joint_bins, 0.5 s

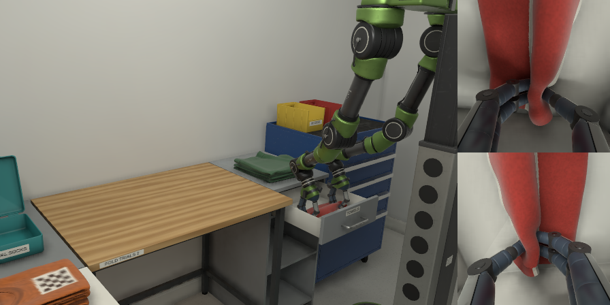R joints -10 11 52 7 -101 9, 406 -153 699, 2 0 -100, 100 -2 2, 10, tips 0 -17 144, 12 10 145, -12 9 146. L joints -22 17 42 13 -96 18, 409 64 697, 2 0 -100, -100 2 -2, 9, tips 0 17 144, 12 -10 145, -12 -9 145. Torso joints 732. Base. Camera -672 1460 1497, 73 -62 -28, -64 -77 3

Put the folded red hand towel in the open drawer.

128 128 128 128 128 128 145 128 92 135 128 170 133 128 170 133 128 128 128 128 128 128 149 128 167 136 128 87 132 128 86 133 128 128 128 128
